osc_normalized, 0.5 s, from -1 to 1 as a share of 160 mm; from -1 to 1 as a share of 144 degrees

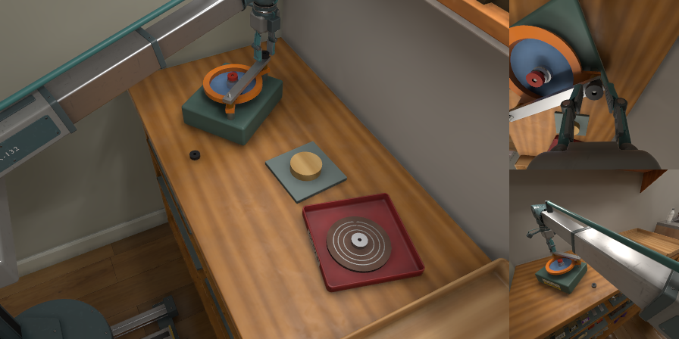R 927 225 171, 0 1 -100, 96 26 0, 38. Base. Camera 419 -774 916, 28 60 -75, 90 -44 -1

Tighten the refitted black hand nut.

[0.000, 0.000, 0.000, 0.000, 0.000, 0.434, 1.00, 0.000, 0.000, 0.000]
